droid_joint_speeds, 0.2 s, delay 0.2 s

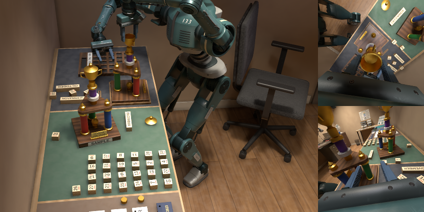R joints 66 77 -86 113 -18 33 -94, 436 -178 172, 31 91 -27, 95 -32 -1, 54. L joints 139 1 -112 85 -38 80 155, 377 -62 331, 0 -1 -100, 100 -7 0, 58. Torso joints 330. Base. Camera 1368 1315 1202, -52 -60 -60, -77 63 4

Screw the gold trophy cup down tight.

[0.00, 0.00, 0.00, 0.00, 0.00, 0.00, -0.01, 0.50, 0.00, 0.00, 0.00, 0.00, 0.00, 0.00, 0.00, 0.34, 0.000, 0.000, 0.000, 0.00]
